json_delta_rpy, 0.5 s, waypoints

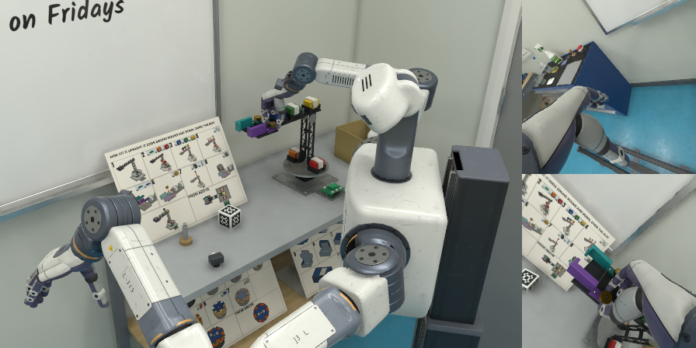R 389 -613 294, 0 1 -100, 88 -47 -1, 13, tips 15 27 125, 15 66 126, 7 45 69, -10 41 62, -21 41 56. L 599 309 332, 0 0 -100, -100 0 0, 96, tips 15 12 123, 21 -106 124, 4 -106 125, -13 -107 122, -28 -104 102. Base. Camera 121 1047 1039, 16 -86 -48, -98 -19 1

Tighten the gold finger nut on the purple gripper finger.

{"right": {"position": {"x": 0.0, "y": -0.1, "z": 0.0}, "grip": 0.03, "thumb": {"thumb_x": -15.9, "thumb_y": 8.5, "thumb_z": -0.8}, "index": {"index_x": 15.8, "index_y": -7.0, "index_z": -0.8}, "middle": {"middle_x": 0.0, "middle_y": 0.0, "middle_z": -0.8}, "ring": {"ring_x": -0.1, "ring_y": 0.0, "ring_z": 0.2}, "little": {"little_x": 0.4, "little_y": 0.0, "little_z": 0.0}}, "left": {"position": {"x": 0.0, "y": -0.1, "z": -0.1}}}
